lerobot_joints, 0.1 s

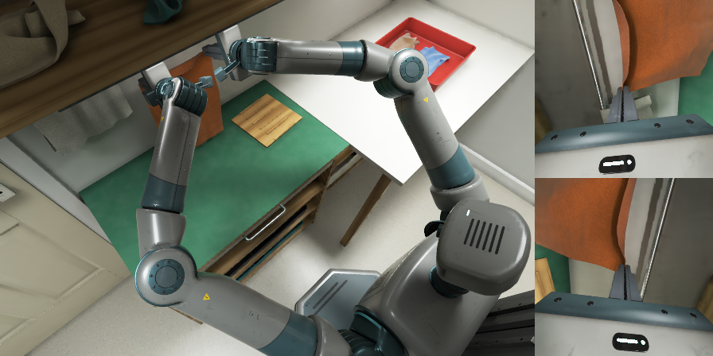R joints 127 7 -108 64 71 -60 -23, 880 -14 365, 91 0 -42, 42 0 91, 2. L joints 117 28 -88 75 60 -66 -37, 881 191 365, 91 0 -42, -42 0 -91, 2. Torso joints 457. Base. Camera 202 372 903, 39 -35 -85, -67 -74 0
{"right_j1.pos": 127.1, "right_j2.pos": 7.5, "right_j3.pos": -108.3, "right_j4.pos": 64.3, "right_j5.pos": 71.2, "right_j6.pos": -59.6, "right_j7.pos": -23.2, "right_grip.pos": 1, "left_j1.pos": 117.0, "left_j2.pos": 28.3, "left_j3.pos": -88.0, "left_j4.pos": 75.1, "left_j5.pos": 59.9, "left_j6.pos": -66.2, "left_j7.pos": -37.3, "left_grip.pos": 2, "t1.pos": 457.3, "forward.pos": 0.0, "left.pos": 0.0, "turn_left.pos": 0.0}

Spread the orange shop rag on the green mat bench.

{"right_j1.pos": 125.8, "right_j2.pos": 6.6, "right_j3.pos": -107.7, "right_j4.pos": 61.3, "right_j5.pos": 73.3, "right_j6.pos": -60.0, "right_j7.pos": -26.5, "right_grip.pos": 0, "left_j1.pos": 116.3, "left_j2.pos": 27.3, "left_j3.pos": -87.8, "left_j4.pos": 72.5, "left_j5.pos": 61.8, "left_j6.pos": -66.5, "left_j7.pos": -39.3, "left_grip.pos": 0, "t1.pos": 457.2, "forward.pos": -0.1, "left.pos": 0.0, "turn_left.pos": 0.0}
